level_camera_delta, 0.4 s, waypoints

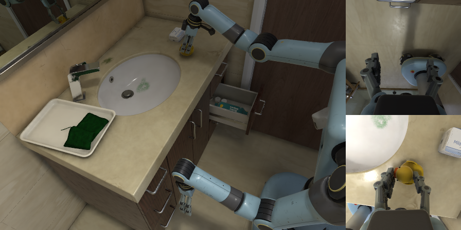R 1 722 1059, -28 95 13, 19 -8 98, 46. L -8 1019 409, 11 99 -6, 46 0 89, 104. Camera 1241, -7 76 65, 100 9 0

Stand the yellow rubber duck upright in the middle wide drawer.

R506487497500500500490 L500500500
